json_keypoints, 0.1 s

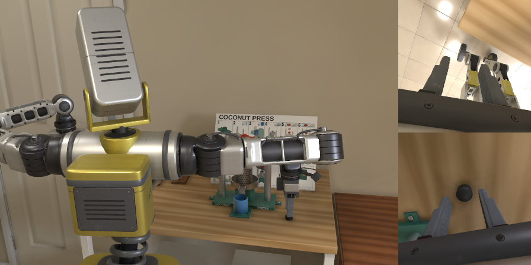R 368 -465 36, 0 0 -100, -100 3 0, 42. L 330 270 217, 0 0 -100, 9 -100 0, 44. Base. Camera -911 -293 720, 95 10 -30, 9 -100 -3
{"right": {"points": [368.1, -464.7, 156.4, 399.0, -465.5, 36.4, 337.3, -463.8, 36.4]}, "left": {"points": [330.2, 270.4, 336.8, 333.4, 238.0, 217.0, 327.4, 301.6, 216.7]}, "base": [0.0, 0.0, 0.000]}

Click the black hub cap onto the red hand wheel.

{"right": {"points": [368.3, -464.6, 141.4, 399.0, -465.4, 21.3, 337.4, -463.9, 21.4]}, "left": {"points": [330.3, 270.3, 336.8, 333.6, 238.0, 216.9, 327.5, 301.6, 216.6]}}
